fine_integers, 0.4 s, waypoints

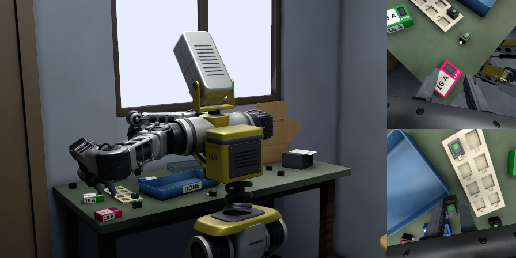R 419 115 101, 0 0 -100, 26 96 0, 23. L 215 336 98, 29 -50 -82, -86 -50 0, 44. Base. Camera -1226 934 557, 82 -55 -16, -56 -83 -3
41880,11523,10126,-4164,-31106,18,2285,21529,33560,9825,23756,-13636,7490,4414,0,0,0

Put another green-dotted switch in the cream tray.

41901,11543,10137,-4353,-31118,66,1491,21456,33541,9840,23690,-13678,7471,4414,782,110,1730
